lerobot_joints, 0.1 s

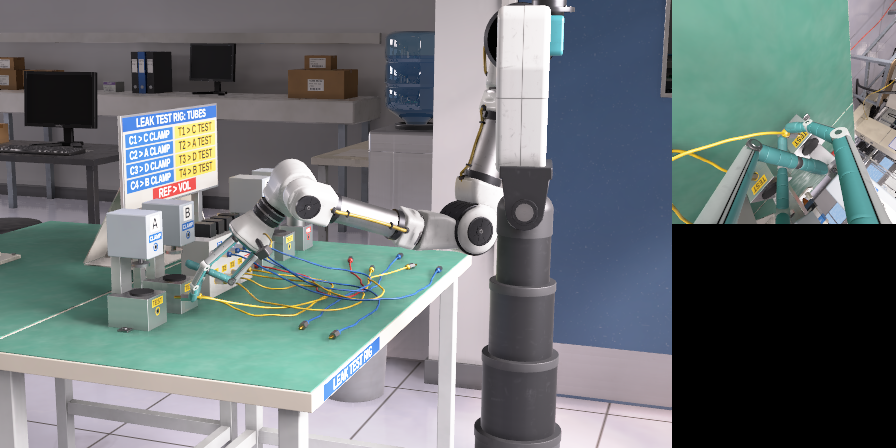R joints 10 -9 -35 94 -20 -71 27, 617 53 68, 64 10 -76, 75 10 65, 37, tips 0 53 154, 10 3 199, -11 3 199. Torso joints 467. Base. Camera -22 1854 562, 20 -96 -18, -98 -20 0
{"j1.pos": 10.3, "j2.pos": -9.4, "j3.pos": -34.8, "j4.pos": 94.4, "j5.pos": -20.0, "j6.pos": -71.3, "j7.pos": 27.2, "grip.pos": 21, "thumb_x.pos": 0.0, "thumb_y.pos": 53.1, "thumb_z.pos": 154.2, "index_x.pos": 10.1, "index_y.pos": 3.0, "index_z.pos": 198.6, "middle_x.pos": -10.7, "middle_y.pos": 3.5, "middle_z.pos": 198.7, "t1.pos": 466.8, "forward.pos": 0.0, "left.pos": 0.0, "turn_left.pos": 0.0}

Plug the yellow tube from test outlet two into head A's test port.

{"j1.pos": 12.7, "j2.pos": -12.9, "j3.pos": -36.5, "j4.pos": 84.5, "j5.pos": -29.9, "j6.pos": -71.5, "j7.pos": 43.7, "grip.pos": 13, "thumb_x.pos": 0.0, "thumb_y.pos": 53.1, "thumb_z.pos": 154.1, "index_x.pos": 3.4, "index_y.pos": 1.6, "index_z.pos": 196.3, "middle_x.pos": -3.1, "middle_y.pos": 2.1, "middle_z.pos": 196.5, "t1.pos": 466.8, "forward.pos": 0.0, "left.pos": 0.0, "turn_left.pos": 0.0}
